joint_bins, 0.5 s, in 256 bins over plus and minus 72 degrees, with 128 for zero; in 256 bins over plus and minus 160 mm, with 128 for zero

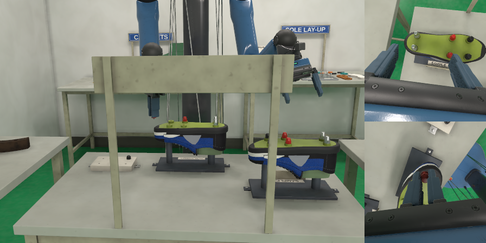R joints -13 21 90 0 -111 -114, 541 -109 995, 0 -1 -100, -80 -60 1, 14. L joints 19 19 100 0 -79 160, 639 408 1085, 61 21 -77, 6 -97 -21, 94. Torso joints 800. Base. Camera 1803 151 1304, -96 -12 -26, -12 99 -2

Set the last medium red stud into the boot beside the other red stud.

110 139 111 129 134 54 24 128 128 128 128 128 128 255 128 128 128 128
